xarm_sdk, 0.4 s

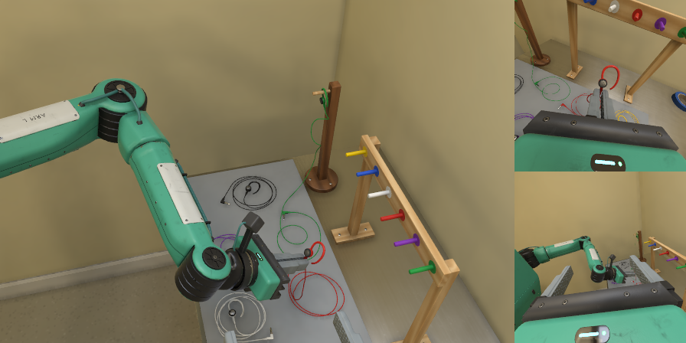R 582 -123 493, -1 99 -10, 99 0 -12, 110. L 695 134 208, 86 20 -48, 25 -97 5, 4. Camera 491 -336 977, 18 67 -72, 97 -25 1
right.set_servo_cartesian([582.3, -123.4, 493.3, -130.6, -80.8, 41.1])
right.set_gripper_position(850)
left.set_servo_cartesian([695.3, 133.7, 207.9, 174.4, -61.4, 19.7])
left.set_gripper_position(31)

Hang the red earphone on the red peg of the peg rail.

right.set_servo_cartesian([582.1, -124.4, 493.4, -130.9, -80.9, 41.4])
left.set_servo_cartesian([751.4, 129.6, 252.6, 141.1, -72.8, 54.0])
left.set_gripper_position(12)
